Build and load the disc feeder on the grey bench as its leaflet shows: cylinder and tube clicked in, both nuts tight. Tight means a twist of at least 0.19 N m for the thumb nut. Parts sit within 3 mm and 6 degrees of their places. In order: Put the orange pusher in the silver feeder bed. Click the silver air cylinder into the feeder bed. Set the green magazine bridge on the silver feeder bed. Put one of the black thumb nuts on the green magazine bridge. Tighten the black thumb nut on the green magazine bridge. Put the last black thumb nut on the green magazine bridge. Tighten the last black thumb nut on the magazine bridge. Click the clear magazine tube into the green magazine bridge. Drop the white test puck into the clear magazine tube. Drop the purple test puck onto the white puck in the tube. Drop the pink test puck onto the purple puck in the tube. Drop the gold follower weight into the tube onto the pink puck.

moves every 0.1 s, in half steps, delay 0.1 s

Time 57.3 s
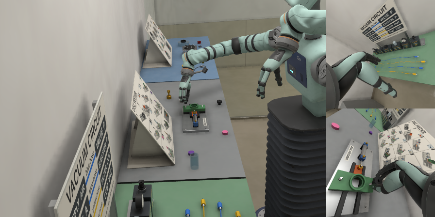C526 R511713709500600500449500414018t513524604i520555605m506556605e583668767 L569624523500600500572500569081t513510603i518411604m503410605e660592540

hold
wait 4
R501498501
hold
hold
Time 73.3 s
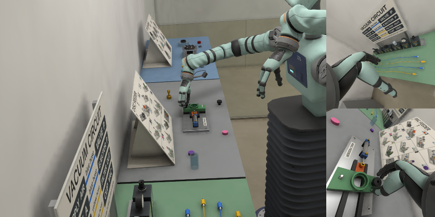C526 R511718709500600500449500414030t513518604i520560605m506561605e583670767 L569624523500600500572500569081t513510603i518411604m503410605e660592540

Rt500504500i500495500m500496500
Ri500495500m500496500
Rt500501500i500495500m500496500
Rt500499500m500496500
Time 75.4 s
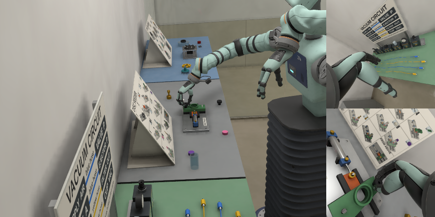C526 R511718708500600500404500471015t509524604i520549605m505554605e586670769 L569624523500600500572500569081t513510603i518411604m503410605e660592540

R500496506500540500500
R502498504500540500500
R500498503500540500500t510527489m499484493
R500496506500540500500
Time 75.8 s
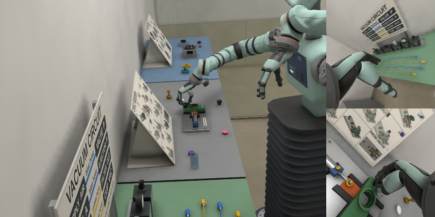C526 R511718708500600499400500503015t508524604i520548604m505555605e583674765 L569624523500600500572500569081t513510603i518411604m503410605e660592540

R500496506500540500500t513527489i498489496
R502498504501540499500
R500498503501540499500i497487495
R500498503501536501500
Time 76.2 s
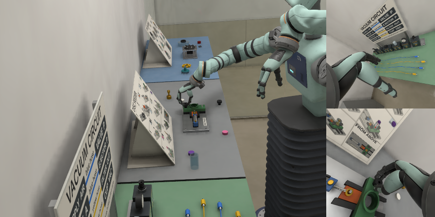C526 R510718708500600499404500528014t512525604i521547605m505555605e581676761 L569624523500600500572500569081t513510603i518411604m503410605e660592540

R503498505503522500500t505524490m499483492
R507496507501508499500t495515493i498493496m499487494
Rt495511495i498490496m499486494
hold
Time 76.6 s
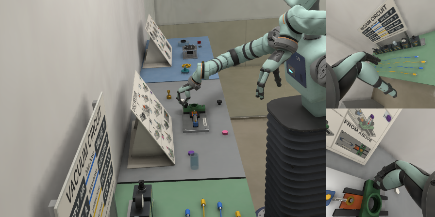C526 R509718708500600500409499541000t522541599i520545604m505552605e578679758 L568624523500600500572500569081t513510603i518411604m503410605e661592540

Rt496509496m500486494
Rt495502499i497495497m500491496
R509496505t492487504i498506500m501501499
Rt491477506i500513501m500509500
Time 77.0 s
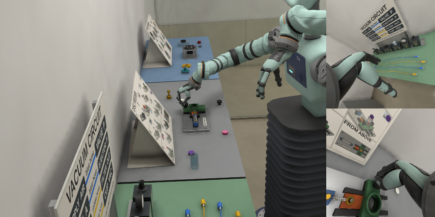C526 R509718708499600500409499541000t522541599i520548604m505553605e578679758 L569624523500600500572500569081t513510603i518411604m503410605e661592540

Rt490474506i501514501m500510500
Rt488472504i500510500
R506504505499500499500t487475502m500503500
Rt495491500
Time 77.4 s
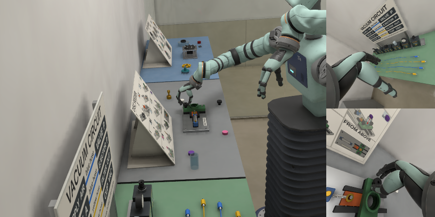C526 R511718709500600500409500542036t511513604i520561605m505563605e579679758 L569623523500600500572500569081t513510603i518411604m503410605e660592540

Rt501502500
R503500500500484500500t503506500
R506502505499456499500t502505500
R506502508499438499500t501503500
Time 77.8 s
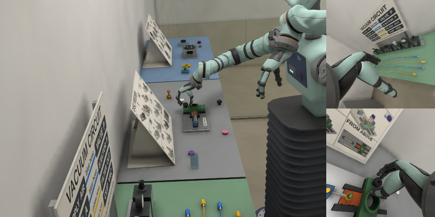C526 R511719709500600500404501527035t512515604i520562605m505563605e581677761 L569624523500600500572500569081t513510603i518411604m503410605e660592540

R505500507500432500500
R502498504500430500500
R500498500499430499500
R500496500497446500500i500496500m500495500
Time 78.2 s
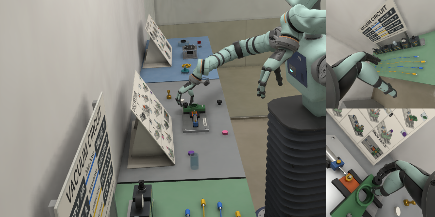C526 R511719710501600501403502476034t514515605i520562605m505563605e585671768 L569624523500600500572500569081t513510603i518411604m503410605e660592540

R499496501499474501500t498500500
R500498503m500495500
Rt499500500i500496500m500495500
Rm500495500
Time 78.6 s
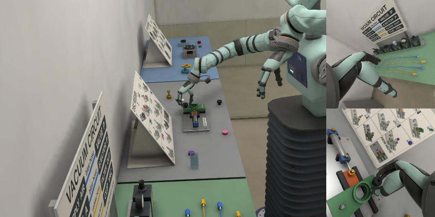C526 R511719710501600500406501465029t513515604i520557605m505557605e586669769 L569624523500600500572500569081t513510603i518411604m503410605e660592540

Ri500496500m500495500
Rt500505499i500499500m500498499
Rt500514498i499496499m500495498
Rt501523494i499491497m500491495
Rt502525492i498488496m499488494
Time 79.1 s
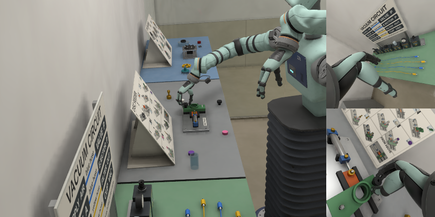C526 R511719710501600500406501465020t513523604i520556605m505555605e586669769 L569624523500600500572500569081t513510603i518411604m503410605e660592540

hold
Rt503522492i498486496m499486495
R503498500500508500500i498485495
R503498500500522500500
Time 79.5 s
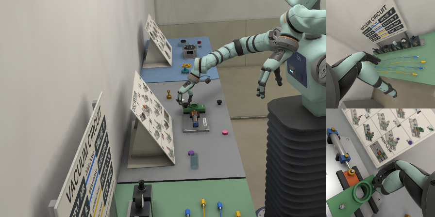C526 R511719710501600500406501466016t512525603i520555605m504553604e586670769 L569624523500600500572500569081t513510603i518411604m503410605e660592540

R503498500500530500500t504523491
R503498500500534500500
R503498500500536500500
R501498501500536500500
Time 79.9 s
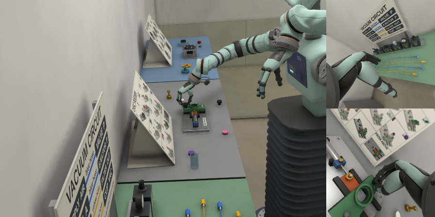C526 R511719710501600500401501487016t509525603i520554605m504553605e585672767 L569624523500600500572500569081t513510603i518411604m503410605e660592540

R503498503500534500500
R503498503500534500500t508523491i498488496
R503498503500536500500
R503498503501536501500t511523491m501486493
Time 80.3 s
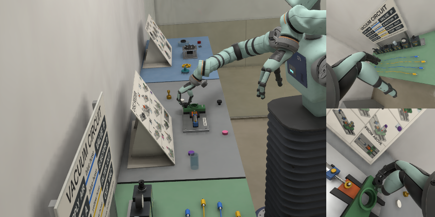C526 R511719709501600499401501513016t507525603i520552605m504554605e582675763 L569624523500600500572500569081t513510603i518411604m503410605e660592540

R503498503501536501500
R503498503500536500500
R503498503501528499500t514523491m498484493
R503498503501514499500
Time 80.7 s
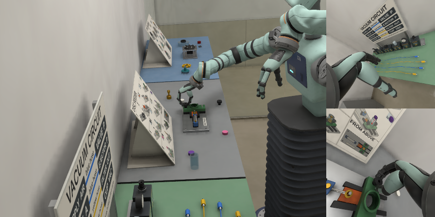C526 R511719710500600499407500537016t506525603i520552605m507554605e580678759 L569624523500600500572500569081t513510603i518411604m503410605e660592540

hold
Rt515523490i497487495m499488494
hold
R501496499t508512497i498493498m500494498
R501494499t499500500i500499500m501500500
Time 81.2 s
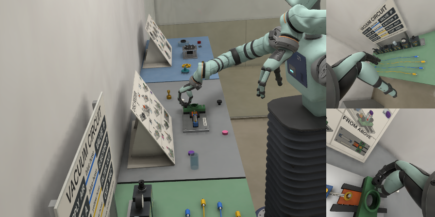C526 R511719710500600500408501540014t508525603i520553605m504551605e580678759 L569624523500600500572500569081t513510603i518411604m503410605e660592540

Rt500499500i500501500m501501500
Rt501499500i500501500m500501500
Rt502498500i500502500m500501500
Rt501498500i500503500m500502500
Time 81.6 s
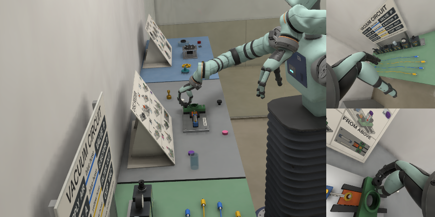C526 R511719710501600500409501541019t506523603i521555605m505554605e579678759 L569624523500600500572500569081t513510603i518411604m503410605e660592540

Rt503493501i500508500m500508500
R503496500t504494501i500506500m500509499
Rt504496501m500506500
R501496501500496500500t503499501
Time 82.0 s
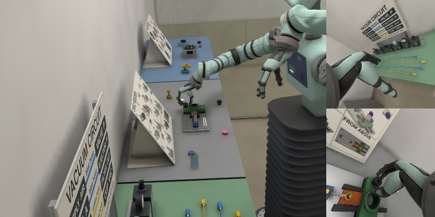C526 R511719710501600500409501541033t510517604i521562605m505563605e579678759 L569624523500600500572500569081t513510603i518411604m503410605e660592540

R501496501499472501500
R503494500499446501500t502500500m500499500
R503496500500434500500
R501496501500436500500t501504500i499497500m500497500
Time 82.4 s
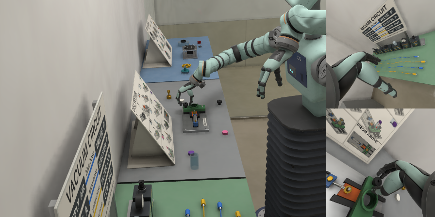C526 R511718709501600500401501515033t512517604i521562605m505562605e582676763 L569624523500600500572500569081t513510603i518411604m503410605e660592540

R500496503499460501500t500505500i499495500m500495500
Rm500495500
Rt500504500i500495500m500495500
R503498500t500504500i500495500m500495500
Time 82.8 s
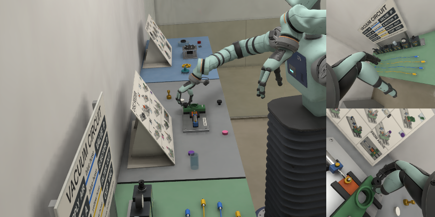C526 R511718710500600500400500491023t513521604i520557605m505557605e585672767 L569624523500600500572500569081t513510603i518411604m503410605e660592540

Rt500499500i500495500m500495500
Ri500497500m500499500
Rt501510498i499496499m500495498
Rt502521493i499491496m500491495
Rt503528489i498487495m500487494
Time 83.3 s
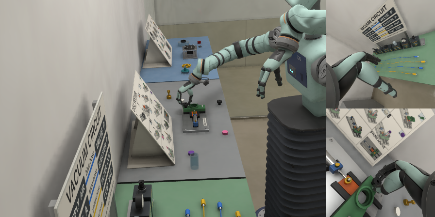C526 R511718710500600500400500491018t513524604i520554605m505554605e585672767 L569624523500600500572500569081t513510603i518411604m503410605e660592540

R503496500500502500500i498487495
R501496499500514500500i498486495m499486494
R501496499500526500500
R501496499500532500500
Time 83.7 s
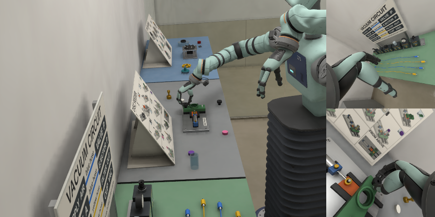C526 R511718709500600500400500498016t512525604i520553605m505554605e584673766 L569624523500600500572500569081t513510603i518411604m503410605e660592540

R500496500500534500500
R500496500500536500500
R501496501501536501500
R501496501501534501500t509526490i497489496
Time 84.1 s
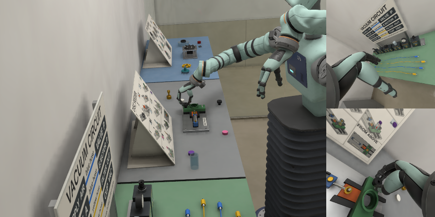C526 R511718709500600499403500524015t507525604i521551605m504554605e582676762 L569624523500600500572500569081t513510603i518411604m503410605e660592540

R501496501500532500500
R501496501500520500500t513526489
hold
R503496503500502500500
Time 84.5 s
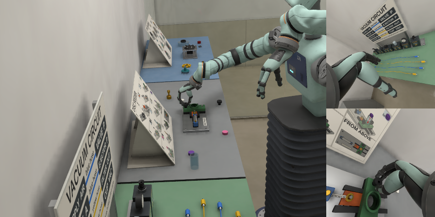C526 R510718709500600500409500541015t505525603i521551605m504554605e579679758 L569624523500600500572500569081t513510603i518411604m503410605e660592540

Rt515526489
Rt511520493i498490497m501489495
R501494499t503507499i499496499m500496499
R501492499t499499500i500499500m500501500
Rt499499500i500501500m499501500
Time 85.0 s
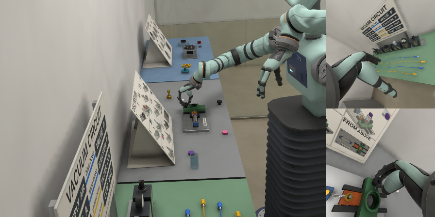C526 R511718709500600500409500541016t506525604i521553605m505554605e579679758 L569624523500600500572500569081t513510603i518411604m503410605e660592540

Rt500499500i500502500m500502500
Rt501498500i500502500m500502500
Rt502494500i500505500m500506500
Rt505493500i499507500m500506499
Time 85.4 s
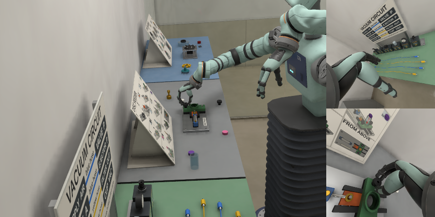C526 R511718709500600500409500541022t505522604i521555605m504557606e579679758 L569624523500600500572500569081t513510603i518411604m503410605e660592540

Rt505495501m501504500
Rt505498501m501501500
R501494501m501500500
R504484501500498500500
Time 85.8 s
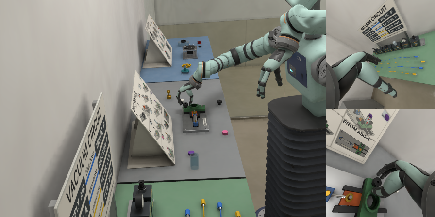C526 R511718709500600500409500541033t511516605i520562605m505562606e579679758 L569624523500600500572500569081t513510603i518411604m503410605e660592540

R510472504500492500500
R523462513500474500500
R538464520500454500500t501498500i500502500m500502500
R553480528500438500500
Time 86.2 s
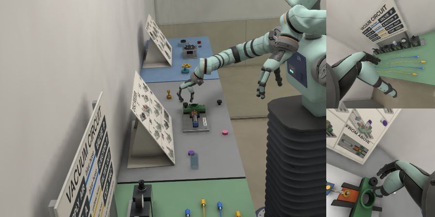C526 R513713710500600500405500533033t512516605i520562605m505562605e581675762 L569624523500600500572500569081t513510603i518411604m503410605e660592540

R561498533500428500500i500502500
R563506535499424499500
R563512535499422499500
R563514532499422499500
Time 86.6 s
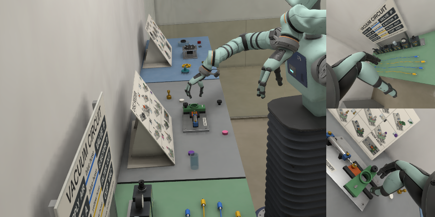C526 R527712718500600500403500474037t513514605i520564605m505564605e601659780 L569623523500600500572500569081t513510603i518411604m503410605e660592540

R563514532499422499500
R563514535500424500500e533432514
R560512535500424500500e533464511
R561514533499424499500
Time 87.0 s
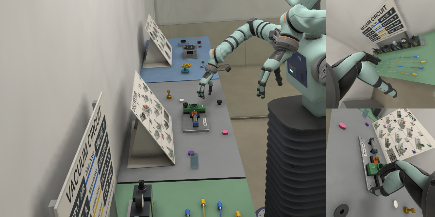C526 R539715724500600501429500430037t513514605i520564605m505564605e608646783 L569624523500600500572500569081t513510603i518411604m503410605e660592540

R560514532499426499500
R553518528499434499500
R544520523499448499500
R529522515500466500500
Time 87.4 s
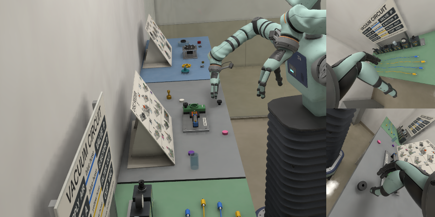C526 R552719731500600500480500402037t513514605i520564605m505564605e615650785 L569624523500600500572500569081t513510603i518411604m503410605e660592540

R517518507501482499500
R509508502501492499500
hold
hold
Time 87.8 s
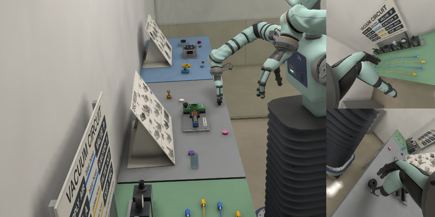C526 R555723733500600500492500400037t513514605i520564605m505564605e615652784 L569624523500600500572500569081t513510603i518411604m503410605e660592540

R501482501 L505498488
R501468501 L505498473e500514484
R503464500 L509498454e498524475
R503466497 L511498440e499522480
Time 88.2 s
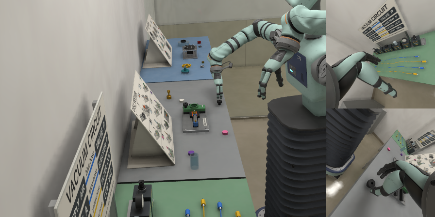C526 R555719733500600500492500400037t513514605i520564605m505564605e615648785 L569623519500600500572500569081t513510603i518411604m503410605e660594537

R501478499 L510498447e498512490
L506498466e497506495
R501496501 L505496486e498502496
L504496498
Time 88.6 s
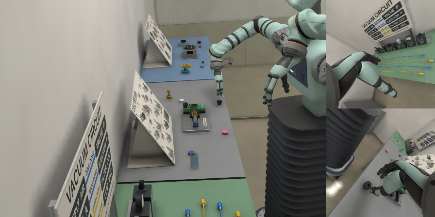C526 R555715732500600500492500400037t513514605i520564605m505564605e615646785 L571624509500600501572500569081t513510603i518411604m503410605e660596535

hold
hold
B500501499
B500505493
